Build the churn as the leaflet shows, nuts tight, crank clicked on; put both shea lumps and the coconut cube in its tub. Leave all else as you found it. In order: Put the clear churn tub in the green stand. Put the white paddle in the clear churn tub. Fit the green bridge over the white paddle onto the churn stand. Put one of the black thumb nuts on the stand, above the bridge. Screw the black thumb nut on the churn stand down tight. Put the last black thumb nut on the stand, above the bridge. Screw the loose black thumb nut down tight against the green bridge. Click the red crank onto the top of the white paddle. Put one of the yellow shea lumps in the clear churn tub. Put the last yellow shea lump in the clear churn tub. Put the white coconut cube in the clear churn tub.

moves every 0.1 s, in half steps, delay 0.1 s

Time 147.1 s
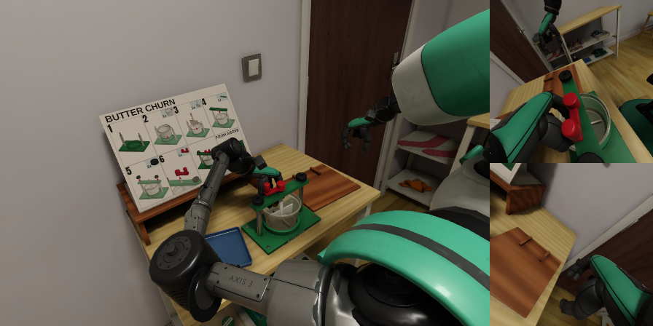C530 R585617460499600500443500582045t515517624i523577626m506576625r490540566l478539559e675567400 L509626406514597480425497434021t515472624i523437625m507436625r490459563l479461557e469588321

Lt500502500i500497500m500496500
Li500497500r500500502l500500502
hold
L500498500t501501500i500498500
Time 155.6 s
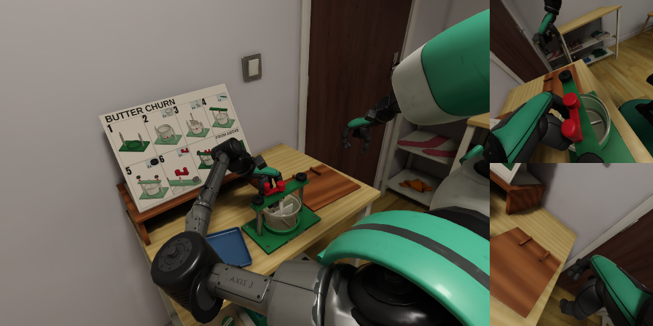C530 R585617460499600500443500582045t515517624i523577626m506576625r490540566l478539559e675567400 L509626406515597479425497434017t515471625i524439626m506439626r490459562l478460556e470588321

Lt500502500i500498500m500497500
Lt500503500i500497500m500497500
Lt500504500i500493500m500494500r500500501l500500501
Lt500502500i500493500r500500502
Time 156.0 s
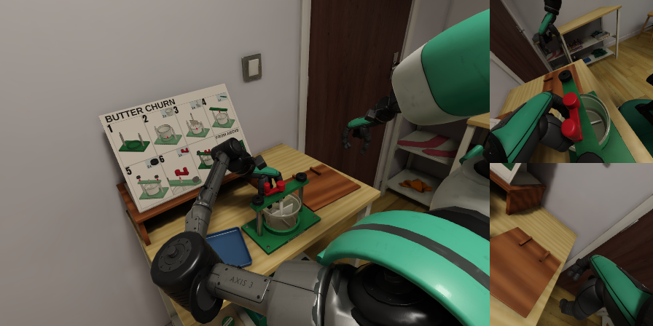C530 R585617460499600500443500582045t515517624i523577626m506576625r490540566l478539559e675567400 L509626406515597479424497434024t515474624i524435626m506435626r490459562l478460556e470588321

Li500494500l501501503
Li500498500r500500502
L499498502i500501500r500500502
L494486504r500500502l500500501
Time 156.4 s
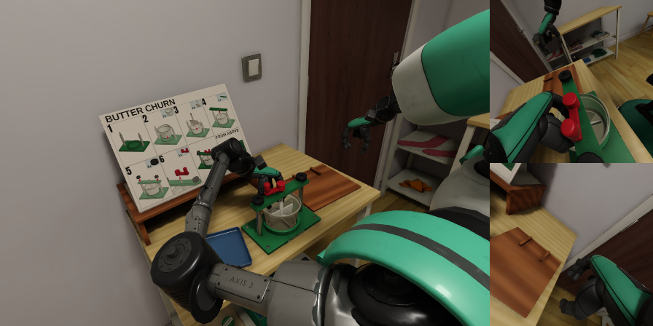C530 R585617460499600500443500582045t515517624i523577626m506576625r490540566l478539559e675567400 L509626406515597479424497435029t515475624i524431626m506432625r490460565l479461559e470588321

L487470505502500501500
L470452509505500504500
L455438513509500508500e489464500
L444428515515500511500e488458497
